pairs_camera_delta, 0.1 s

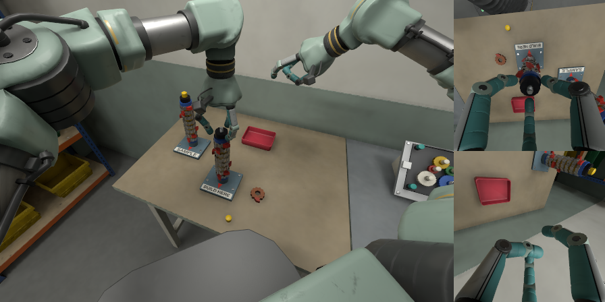R 173 -226 560, -47 13 87, -48 -87 -13, 37, tips 0 15 123, 28 16 147, -28 16 148. L -13 -58 495, 0 71 70, -100 3 -3, 46, tips 0 31 147, 27 -15 147, -27 -15 147. Base. Head -22 45. Camera 550, 0 -70 -71

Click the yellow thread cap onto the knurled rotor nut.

R: position x=-15 y=+37 z=-3 rotation rx=-2.6 ry=-0.5 rz=-4.1 grip=-8 thumb thumb_x=+0 thumb_y=-36 thumb_z=+23 index index_x=-7 index_y=-4 index_z=+0 middle middle_x=+8 middle_y=-4 middle_z=+0 | L: position x=-2 y=-22 z=-24 rotation rx=+0.2 ry=-0.2 rz=-0.5 grip=+1 thumb thumb_x=+0 thumb_y=+0 thumb_z=-1 index index_x=+0 index_y=+0 index_z=+0 middle middle_x=+0 middle_y=+0 middle_z=+0 | base forward=+0 left=+0 turn_left=+0.0 | head pan=+0.2 tilt=+0.0
